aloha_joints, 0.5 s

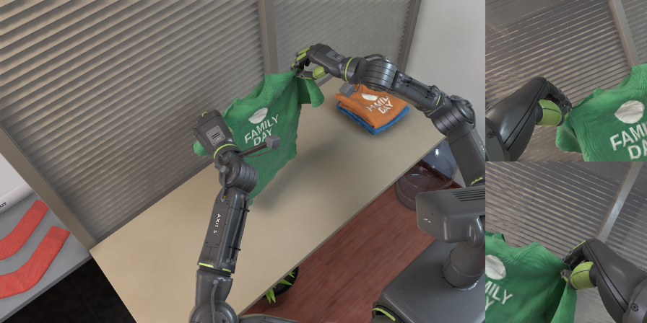R joints 90 37 -49 97 45 -65 52, 623 -132 475, 62 34 -70, 74 1 67, 0, tips 16 47 121, 22 57 126, 3 55 124, -13 51 121, -27 52 109. L joints 114 45 -85 96 52 -47 69, 628 130 477, 63 -35 -69, -74 0 -67, 0, tips 18 -50 121, 19 -59 126, 4 -52 124, -13 -50 122, -28 -52 109. Torso joints 479. Base. Camera -46 475 1290, 53 -31 -79, -62 -77 -12
[1.991, 0.785, -1.486, 1.681, 0.915, -0.825, 1.204, 0.00, 0.018, -0.050, 0.121, 0.019, -0.059, 0.126, 0.004, -0.052, 0.124, -0.013, -0.050, 0.122, -0.028, -0.052, 0.109, 1.564, 0.649, -0.852, 1.698, 0.777, -1.135, 0.903, 0.00, 0.016, 0.047, 0.121, 0.022, 0.057, 0.126, 0.003, 0.055, 0.124, -0.013, 0.051, 0.121, -0.027, 0.052, 0.109, 0.479, 0.000, 0.000, 0.000]

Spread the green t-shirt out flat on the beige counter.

[1.992, 0.786, -1.485, 1.681, 0.918, -0.825, 1.202, 0.00, 0.018, -0.068, 0.111, 0.020, -0.041, 0.119, 0.004, -0.047, 0.122, -0.013, -0.051, 0.122, -0.028, -0.052, 0.109, 1.565, 0.648, -0.853, 1.698, 0.777, -1.136, 0.903, 0.00, 0.019, 0.065, 0.112, 0.020, 0.040, 0.118, 0.004, 0.050, 0.122, -0.013, 0.052, 0.121, -0.027, 0.052, 0.109, 0.479, 0.000, 0.000, 0.000]
